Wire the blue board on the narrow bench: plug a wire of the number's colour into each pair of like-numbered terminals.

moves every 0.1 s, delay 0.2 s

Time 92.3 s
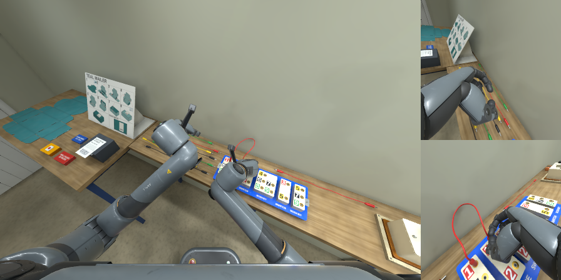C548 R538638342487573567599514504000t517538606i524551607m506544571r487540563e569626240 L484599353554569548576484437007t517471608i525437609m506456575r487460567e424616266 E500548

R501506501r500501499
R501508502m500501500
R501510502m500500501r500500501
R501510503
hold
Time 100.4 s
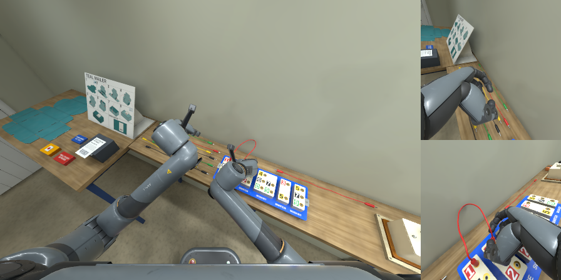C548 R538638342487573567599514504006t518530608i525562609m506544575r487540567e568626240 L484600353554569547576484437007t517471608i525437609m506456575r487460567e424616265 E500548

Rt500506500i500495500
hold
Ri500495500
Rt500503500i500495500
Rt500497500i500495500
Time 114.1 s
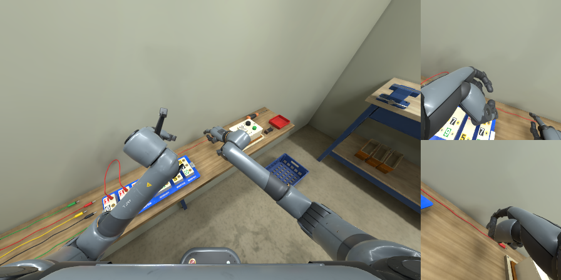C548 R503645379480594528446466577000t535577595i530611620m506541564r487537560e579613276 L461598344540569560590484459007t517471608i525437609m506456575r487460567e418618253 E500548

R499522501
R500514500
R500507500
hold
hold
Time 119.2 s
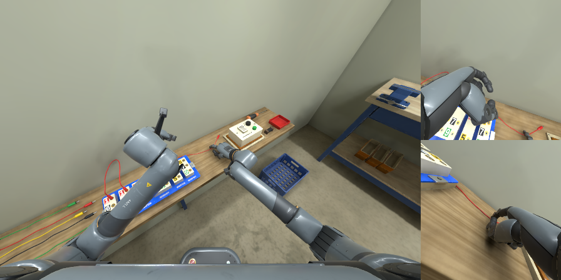C548 R512660365479594528446465577000t535577595i530611620m506541564r487537560e584618261 L461598344540569560590484459007t517471608i525437609m506456575r487460567e418618253 E500548

R510502486
R504502493
Ri499494502
hold
hold
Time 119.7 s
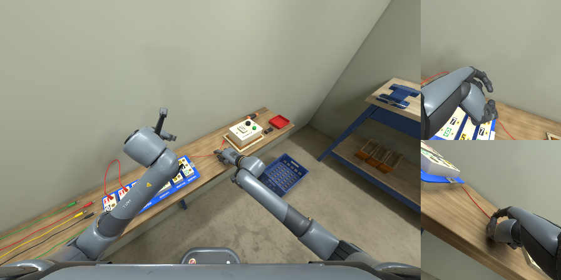C548 R517660358479594528446465577000t535577595i530611620m506541564r487537560e590618253 L461598344540569560590484459007t517471608i525437609m506456575r487460567e418618253 E500548

hold
R500494500
R500486500i499494503
R500473500
R500464501i500503499
R500461501i500504498
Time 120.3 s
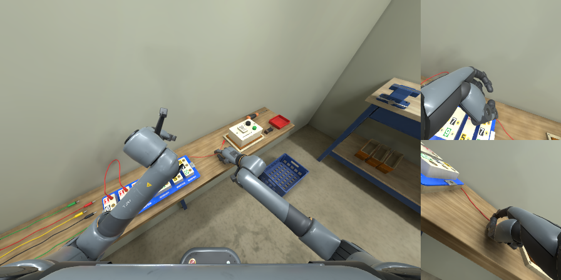C548 R517658358480594528446465577000t535577595i529606622m506541564r487537560e591617253 L461598344540569560590484459007t517471608i525437609m506456575r487460567e418618253 E500548

R499465500i500504498
R499479500
hold
hold
hold
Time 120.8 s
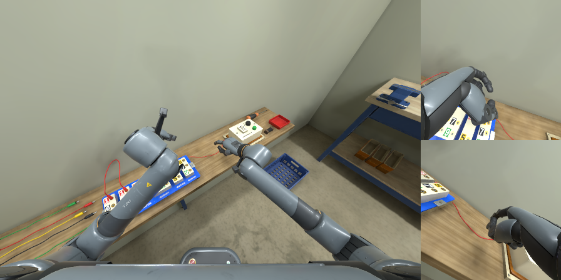C548 R517641358480594528446466577000t535577595i529609621m506541564r487537560e595614256 L461598344540569560590484459007t517471608i525437609m506456575r487460567e418618253 E500548

Rt500499502
Rt499485515i500499501m500500502
Rt493453530i500498502m500501505r500501502
Rt487426527i499496503m500502507r500502504
Rt485431512m500501506r500501504
Rt488452498m500502505r500502504
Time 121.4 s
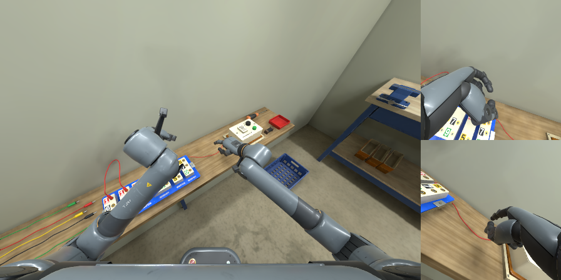C548 R517641358480594528446466577000t534561611i529609622m506541567r487537560e595614256 L461598344540569560590484459007t517471608i525437609m506456575r487460567e418618253 E500548

Rm500502504r500502504
hold
hold
hold
hold
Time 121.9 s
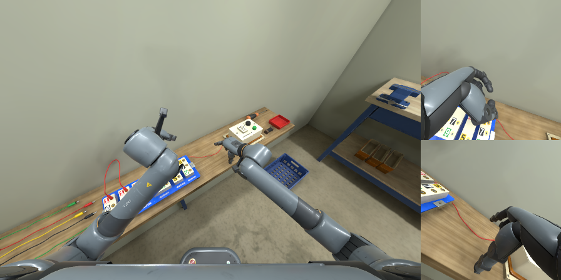C548 R517641358480594528446466577070t518489622i529606624m506544575r487540567e595614256 L461598344540569560590484459007t517471608i525437609m506456575r487460567e418618253 E500548

R499498507502499497500t499509502i499497501 L500500502t500501500i500499500
R498497517503497493500t499515501i499491501 L500501504
R496496528505495488500t500516497i499489501 L499502506
R494495538506494485500t500512494i499489500 L499502508
R493493546508493482500t500511487i499488493 L499503509
R492492550509492479500t500512487i499488488 L499503509
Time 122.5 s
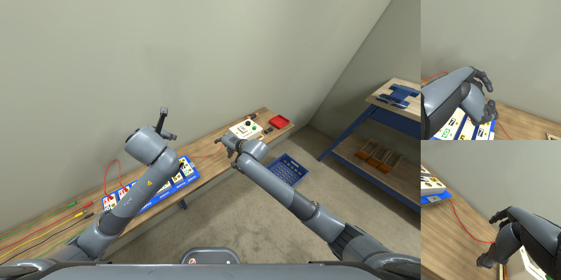C548 R516640365488594531439468573052t517502623i528596625m506544575r487541567e594612264 L461598346540569560590484459008t517471608i525436609m506456575r487460567e418618254 E500548

R493492547509492480500t500511490i499488485 L499502509
R494493541508492483500t500510496i499490490 L499502508
R496496531506494487500t500508499i499490496 L499501506
R497497521504496491500t500504500i499490499 L500501504
R499498510i499495500
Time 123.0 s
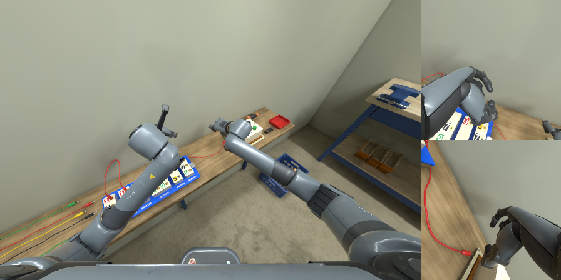C548 R513637389514588546421482559024t517520608i527576610m506544575r487541567e585602287 L460599350540570560590484459009t517471608i526436609m506456575r487460567e419618256 E500548

R500498503501500499500i499495500
hold
R500500499t500502500
Rt500504500
Rt500501499i500498499m500500499r500500499
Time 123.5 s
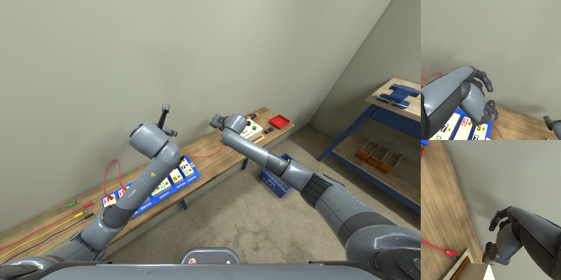C548 R512635395519585550418486556015t517524608i526566609m506544575r487541567e581599292 L460600351540569560590484459009t517471608i526436609m506456575r487460567e419618256 E500548

R501502499501500499500
R503506496504501498500t500498500i500501500
R506513493507501497500i500504501m500500501
R509519490511502496500i500504501m500500501
R511525488512503495500i500503500
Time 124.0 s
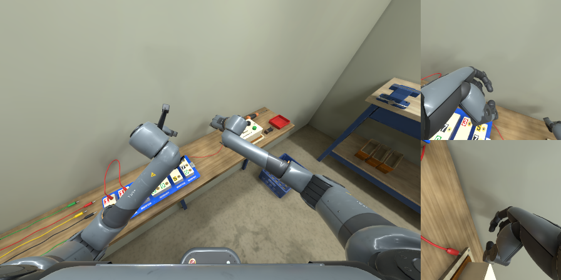C548 R513637395521583551418486556012t517525607i526564608m506544574r487541566e582601290 L460600351540570560590484459009t517471608i526436609m506456575r487460567e419618256 E500548

R511529488512503494500
R508528490510502495500
R504523494
R501514498502500499500
hold
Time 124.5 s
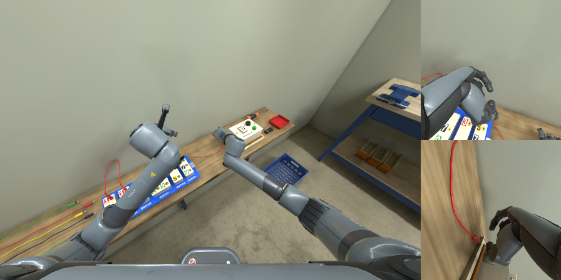C548 R519649390530570565419481556015t517525607i526568609m506544575r487541566e579612277 L460600351540570560590484459009t517471608i526436609m506456575r487460567e419618256 E500548

hold
hold
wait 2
R500501500
R500502500
R501503500
